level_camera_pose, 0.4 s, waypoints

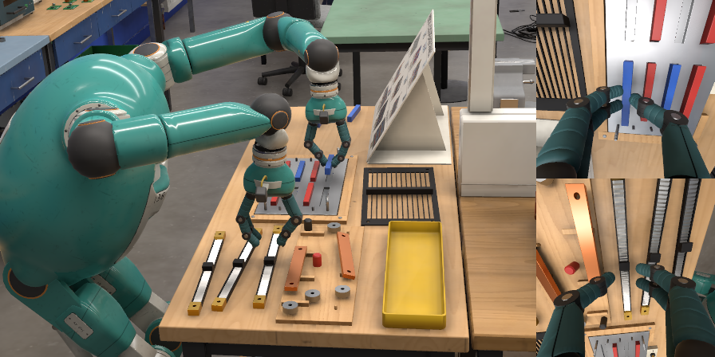R -41 718 1444, -7 100 2, -99 -7 14, 28, tips 0 -24 145, 12 22 147, -12 22 147. L 95 735 1850, 4 100 -6, -99 5 16, 6, tips 0 13 145, 12 -10 147, -12 -10 147. Base. Camera 779, -2 39 92, 100 6 0
R490679611493600502401493514028t500500500i500500500m500500500 L524684713504600494401505516006t500500500i500500500m500500500 B500500500

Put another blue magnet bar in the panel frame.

R490679611493600502401493514029 L524685713504600493401505516000t500483492i500514494m500515494
